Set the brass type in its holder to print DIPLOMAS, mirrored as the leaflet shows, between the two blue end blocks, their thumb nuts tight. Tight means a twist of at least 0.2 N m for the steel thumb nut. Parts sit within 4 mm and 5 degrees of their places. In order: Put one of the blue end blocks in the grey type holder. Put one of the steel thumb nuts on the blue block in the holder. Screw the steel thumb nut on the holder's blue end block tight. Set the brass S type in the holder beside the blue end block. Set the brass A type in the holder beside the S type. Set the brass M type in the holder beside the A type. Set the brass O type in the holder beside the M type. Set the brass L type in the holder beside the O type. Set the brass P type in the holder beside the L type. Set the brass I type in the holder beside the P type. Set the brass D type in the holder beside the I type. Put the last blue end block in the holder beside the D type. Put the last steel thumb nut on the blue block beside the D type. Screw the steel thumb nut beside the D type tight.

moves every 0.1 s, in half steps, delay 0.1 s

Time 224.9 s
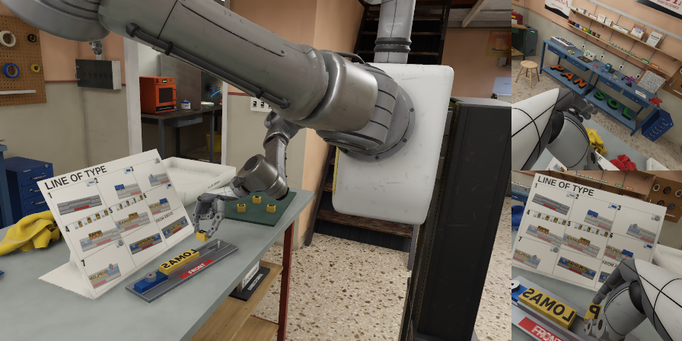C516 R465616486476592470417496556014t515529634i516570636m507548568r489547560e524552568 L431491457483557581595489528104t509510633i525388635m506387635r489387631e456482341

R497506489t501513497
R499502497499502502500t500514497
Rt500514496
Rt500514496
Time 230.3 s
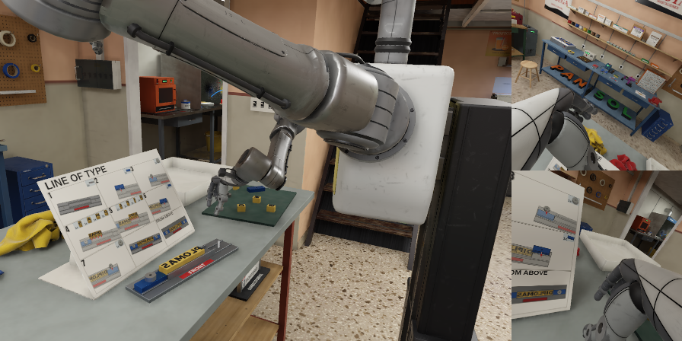C516 R471612533470595507461481590025t514522634i517580636m506547580r489544571e540543580 L431490457483557581595489528104t509510633i525388635m506387635r489387631e456482341

R523500629508540509500e552484523
R523500629506540510500e551482520
R523502629505538512500e549480519
R524504627502538513500e547484515
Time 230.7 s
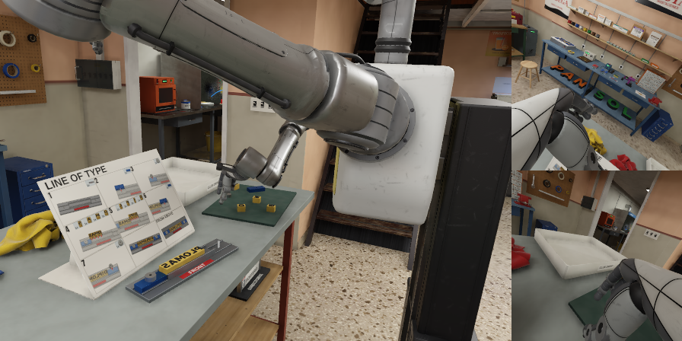C516 R474612561467592520490476596025t514522634i517580636m506547580r489544571e551539585 L431490457483557581595489528104t509510633i525388635m506387635r489387631e456482341

R522506626499536513500e541484512
R522506626497536512500e550498510
R521508628495534513500e560526504
R524510627492534514500e565546498
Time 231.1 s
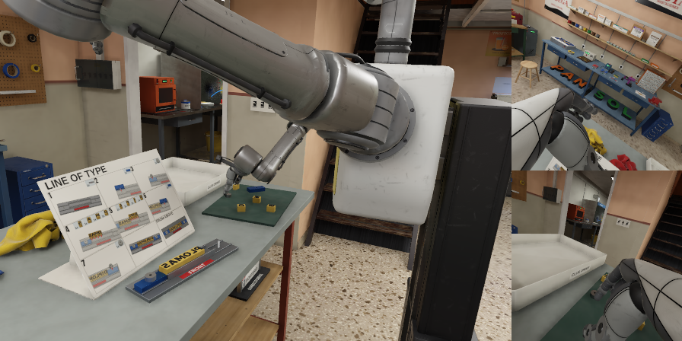C516 R478614589465590527518478596025t514522634i517580636m506547580r489544571e563539587 L431491457483557581595489528104t509510633i525388635m506387635r489387631e456482341

R526512628492534514500e549540496
R524512627490534513500
R522514623488532514500
R520516618486530513500
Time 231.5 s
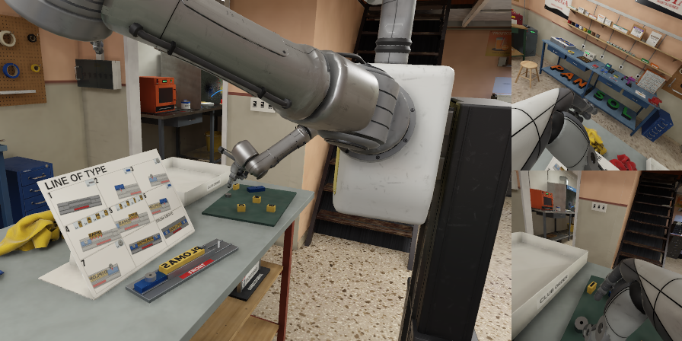C516 R482617616464589529543488590025t514522634i517580636m506547580r489544571e571543587 L431490457483557581595489528104t509510633i525388635m506387635r489387631e456482341

R518518598490524510500e492506498
R513518574491518508500e483508497
R507516543495512504500
R505512519497506501500
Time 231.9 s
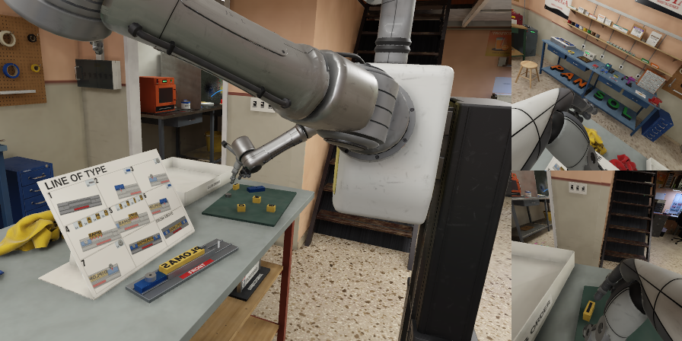C516 R485622636463589527557499582025t514522634i517580636m506547580r489544571e570544587 L431490457483557580595489528104t509510633i525388635m506387635r489387631e456482341

hold
hold
R500498496502500501500
hold
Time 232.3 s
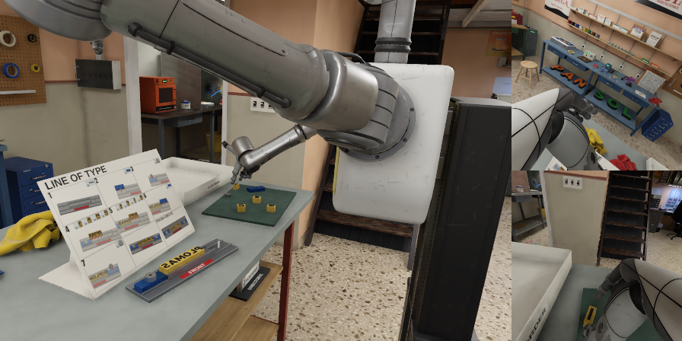C516 R486623637463589527559500581025t514522634i517580636m506547580r489544571e569545586 L431491457483557581595489528104t509510633i525388635m506387635r489387631e456482341

hold
hold
hold
R500496496
hold
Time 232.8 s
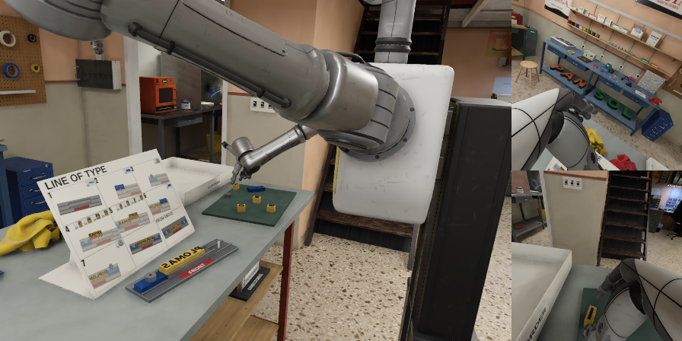C516 R485623637463589527559500581025t514522634i517580636m506547580r489544571e569545586 L431491457483557580595489528104t509510633i525388635m506387635r489387631e456482341

R500496496
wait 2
R501496498
R500498500
R500500504
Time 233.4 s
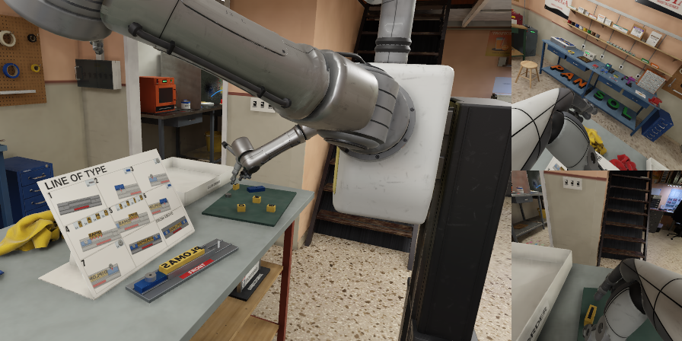C516 R485623637463589527559500581025t514522634i517580636m506547580r489544571e569545586 L431490457483557580595489528104t509510633i525388635m506387635r489387631e456482341

R500506507
R500514507
R501520505
R502520501
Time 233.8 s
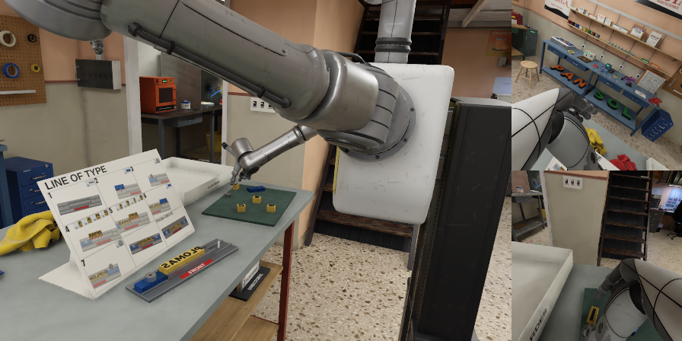C516 R485626639463589527559500581025t514522634i517580636m506547580r489544571e568547586 L431490457483557580595489528104t509510633i525388635m506387635r489387631e456482341

R501512498
hold
hold
hold
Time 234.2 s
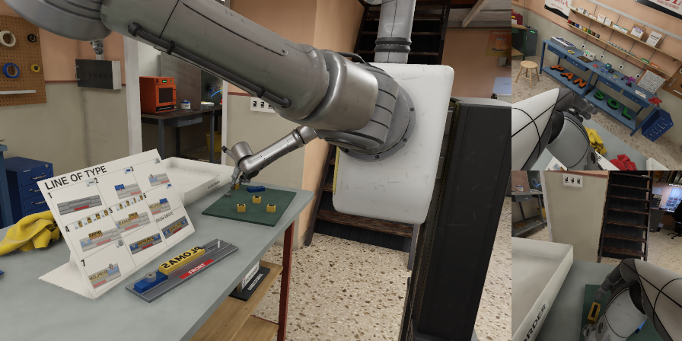C516 R485628639463589527559500581025t514522634i517580636m506547580r489544571e567548585 L431490457483557581595489528104t509510633i525388635m506387635r489387631e456482341

Rt501503500i500496500
Rt501507500i500494500
Rt501506500i500494500
Ri500494499
Rt501504500i500494499
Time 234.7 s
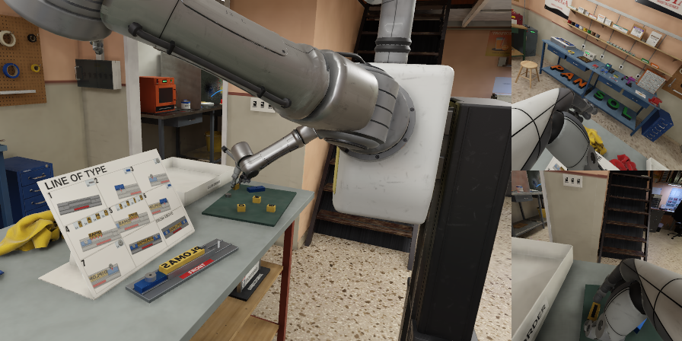C516 R485628639463589527559500581016t515528634i517573636m506547580r489544571e567548585 L431491457483557580595489528104t509510633i525388635m506387635r489387631e456482341

hold
Rt500504499
Rt501517495i502484495m500500498r500500498
Rt503528490i504472489m500500496r500500497
Rt503530489i505470488r500500497
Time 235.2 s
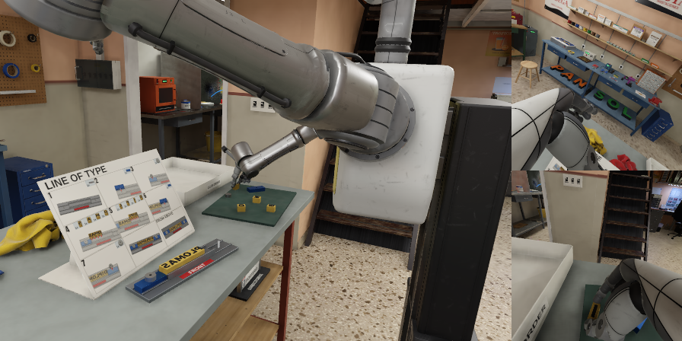C516 R485628639463589527559500581013t515530634i517571635m507547579r489544570e567548585 L431491457483557580595489528104t509510633i525388635m506387635r489387631e456482341

R502494497t503529489m500500497r500500497
R502486497t503528490i503470488m500500497r500500497
R502472497t503531488i496468486m500500497r500500497
R501456494t504532487i497467485m500500497r500500497
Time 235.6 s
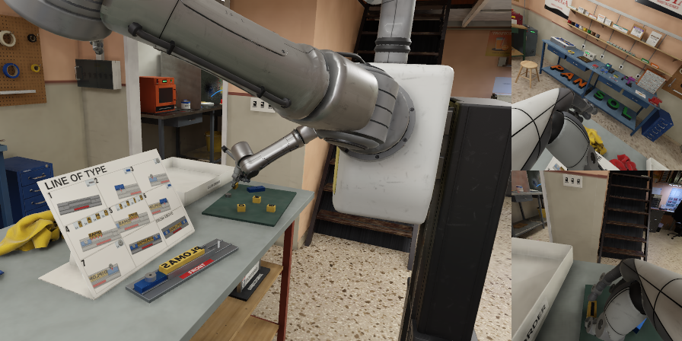C516 R485627639463589527559500581011t515531634i521570635m507547574r489544566e568547586 L431491457483557580595489528104t509510633i525388635m506387635r489387631e456482341

R499446481503496499500t504530488i503470487m500500497r500501497e508468509
R495444460505490496500t504527491i503473490m500500497r500501497
R492452433508484493500t503524492i503476491m500500497r500501497
R488464405515478490500t503521493i504479493m500501497r500501498
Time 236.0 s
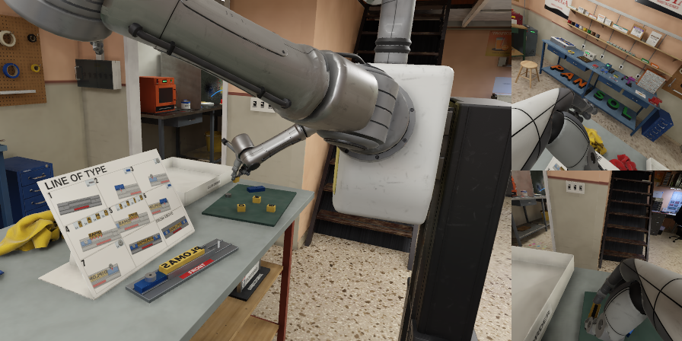C516 R484617634463589528555496584012t515531634i516571635m507547570r489545562e571541588 L431491457483557580595489528104t509510633i525388635m506387635r489387631e456482341

R486476384517472487500t503518494i503481494e496500500
R483482373515468486500t502517495i503483495m500501499r500502499e488508497
R482486367512466486500t502517495e481512496
R483488366511464485500t502518495i502481494e478518494
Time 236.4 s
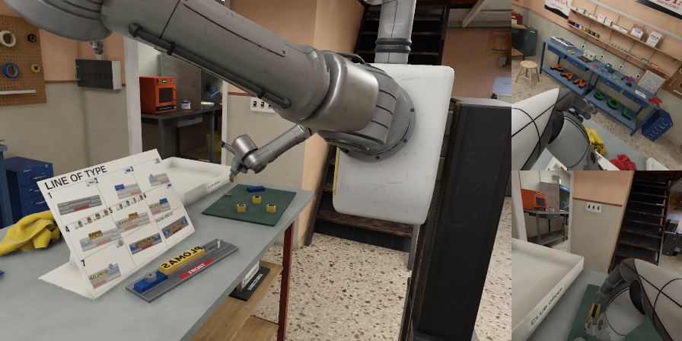C516 R481612610465588531536482592013t515530634i517571635m507548568r489546561e570541587 L431490457483557581595489528104t509510633i525388635m506387635r489387631e456482341

R481490365509464484500t503520495i503481494e470524492
R483492366506464485500t502521494i503480493e464524491
R483494366504462486500t502521494e460524489
R483494366501462487500t502520494e457524487
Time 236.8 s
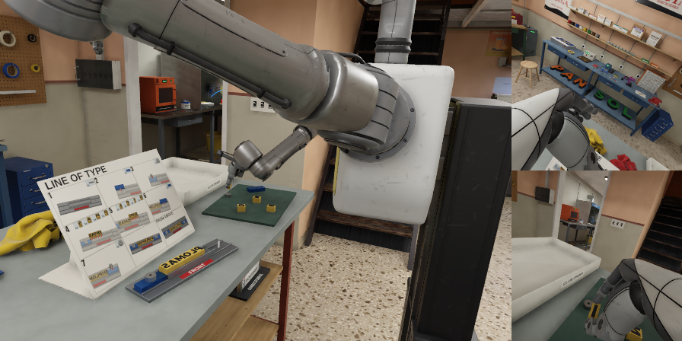C516 R478610582466590528509474596013t515530634i516570635m507548568r489547560e564546586 L431491457483557580595489528104t509510633i525388635m506387635r489387631e456482341

R483498366498462487500t502520494e453526485
R483500366495460488500t502520494i503481494e452526484
R484500366492458491500t502520494e454526480
R483500368491458492500t502520494e454524480
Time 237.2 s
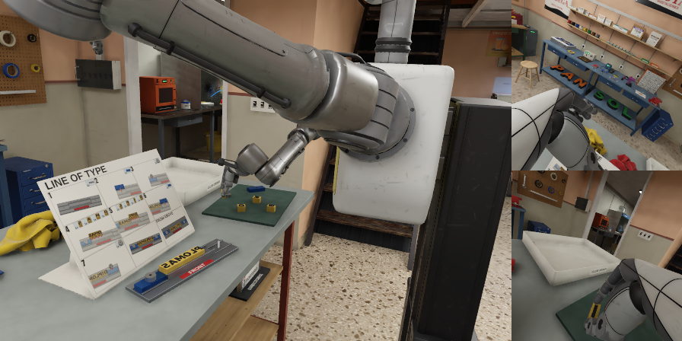C516 R475610554468593517479475595013t515530634i516570635m507548568r489547560e555551582 L431491457483557581595489528104t509510633i525388635m506387635r489387631e456482341

R483504368488458493500t502520494e453524478
R482506370484458495500t502520494e456524477
R482508370480458498500t502520494e460522477
R484508371479458500500t501520494e464522479
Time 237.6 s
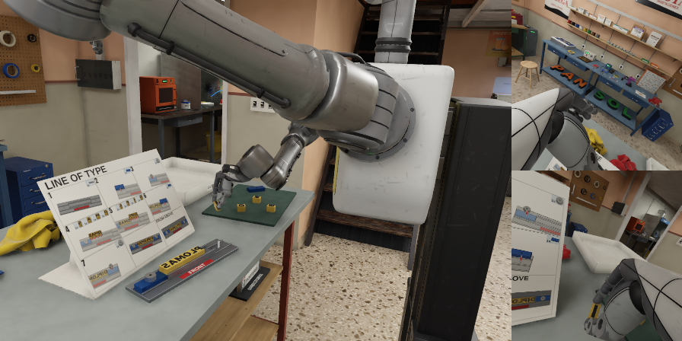C516 R471611527469595500451484586013t515530634i516570635m507548568r489547560e545556577 L431491457483557581595489528104t509510633i525388635m506387635r489387631e456482341

R485512374476456502500t501519494e471522479
R486514376474458506500t501519494e477524480
R488516389475462507500t501519494e484526479
R492520410478468506500t501520494e491524483
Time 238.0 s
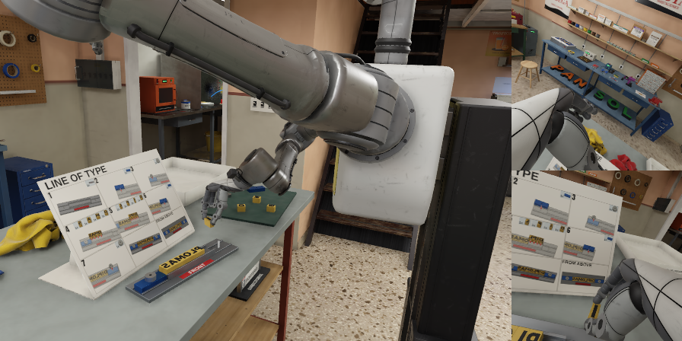C516 R468614500471593476428496570013t515530634i516570635m507548568r489547560e540562572 L431491457483557581595489528104t509510633i525388635m506387635r489387631e456482341

R494520439483478506500t501521494i503480494e498518487
R497516466489488503500t501521494
R500510484495494501500t501521494
Rt501519494
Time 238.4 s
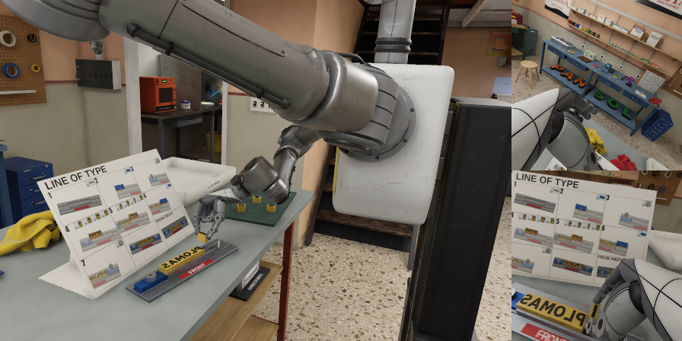C516 R467617488473589464420500559013t515530634i516571635m507548568r489547560e539565570 L431490457483557581595489528104t509510633i525388635m506387635r489387631e456482341

Rt500518495i503481494
Rt500517495i503482494
Rt500517495
Rt500517495i503483495
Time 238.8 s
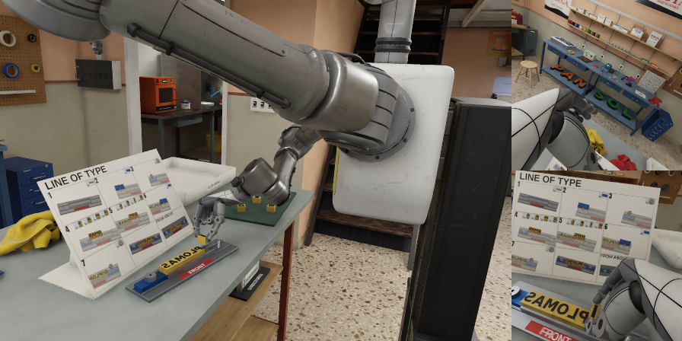C516 R467618488473589463419500559013t515530634i516570635m507548568r489547560e540565570 L431491457483557581595489528104t509510633i525388635m506387635r489387631e456482341

Rt500518495i503482495
R503500502t500519494i503482494
Rt500519495i503481494
Rt500518495i503482494
